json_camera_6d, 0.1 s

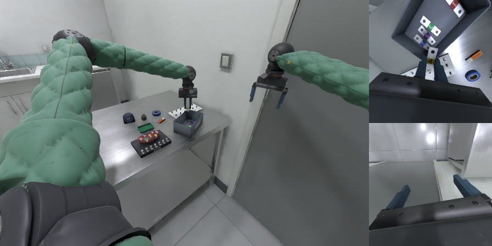R 385 -99 678, 0 83 55, -77 -35 53, 110. L 21 -104 907, 0 82 57, -100 -1 2, 19. Camera 528, 0 -83 -56
{"right": {"position": [0.385, -0.099, 0.678], "rotation": [-0.634, 0.429, -0.644, -0.773, -0.348, 0.530], "gripper": 0.110}, "left": {"position": [0.021, -0.104, 0.907], "rotation": [-0.026, 0.574, -0.818, -1.000, -0.013, 0.023], "gripper": 0.019}}

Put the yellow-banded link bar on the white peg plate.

{"right": {"position": [0.384, -0.100, 0.677], "rotation": [-0.634, 0.429, -0.644, -0.774, -0.348, 0.530], "gripper": 0.110}, "left": {"position": [0.035, -0.125, 0.953], "rotation": [0.165, 0.565, -0.808, -0.986, 0.093, -0.137], "gripper": 0.000}}
